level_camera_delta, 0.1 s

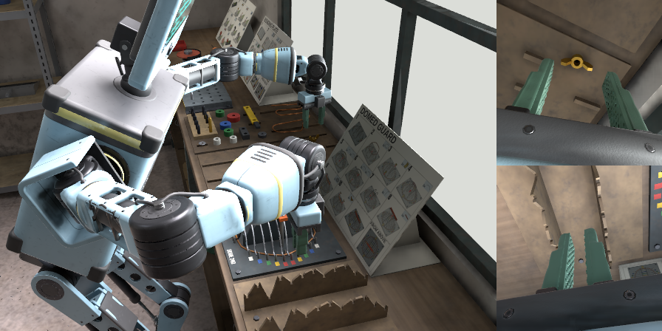R 80 672 781, 0 100 0, -23 0 97, 13. L 204 799 1593, -1 100 0, 90 1 43, 52. Base. Camera 868, -2 52 85, 100 4 0

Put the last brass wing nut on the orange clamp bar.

R500500500 L502509495500500500500 B500500500
